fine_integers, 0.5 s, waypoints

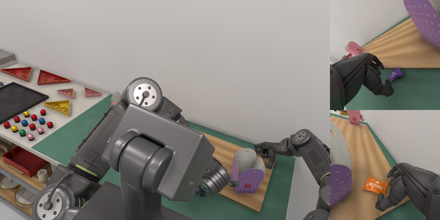R 654 -176 35, -25 25 -94, 75 66 -2, 31, tips 13 9 91, 13 70 91, 5 37 62, -9 34 55, -18 33 50. L 434 -3 33, 8 6 -99, -80 -60 -10, 20, tips 14 -17 91, 14 -61 92, 5 -37 62, -8 -34 55, -17 -33 50. Base. Camera -156 -120 734, 76 33 -56, 43 -90 5
65377,-17566,3523,-11536,-25524,-1814,3137,1281,912,9087,1278,6962,9131,520,3657,6241,-855,3387,5538,-1763,3307,5005,43428,-277,3333,-27268,13669,-650,1963,1364,-1688,9068,1389,-6144,9168,539,-3679,6210,-796,-3385,5519,-1743,-3275,4996,0,0,0

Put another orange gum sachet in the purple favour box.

64121,-16151,723,-11356,-25517,-1844,3170,1292,899,9084,1254,6995,9099,521,3613,6242,-859,3386,5531,-1737,3308,5022,44134,-545,79,-27190,13747,-622,1974,1339,-1635,9127,1392,-6149,9164,541,-3705,6233,-805,-3404,5456,-1723,-3274,5010,2,7,-2
